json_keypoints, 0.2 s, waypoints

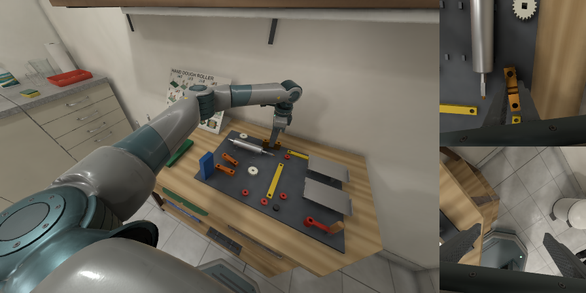R 406 -446 184, 0 0 -100, -69 -72 0, 128. L 724 73 48, 0 1 -100, 98 20 0, 20. Base. Head 29 44. Camera 128 38 546, 62 35 -70, 49 -87 0
{"right": {"points": [406.1, -446.0, 303.8, 456.9, -392.2, 183.8, 354.4, -499.0, 183.8]}, "left": {"points": [724.7, 72.5, 168.3, 743.9, 77.2, 48.2, 704.9, 69.2, 48.3]}, "base": [0.0, 0.0, 0.000], "head": [0.507, 0.769]}

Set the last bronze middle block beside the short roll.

{"right": {"points": [405.6, -446.1, 304.0, 456.6, -392.3, 184.1, 354.1, -499.1, 184.0]}, "left": {"points": [713.6, 90.6, 204.0, 723.5, 92.3, 84.0, 703.7, 89.3, 84.1]}, "base": [0.0, 0.1, 0.000], "head": [0.505, 0.769]}
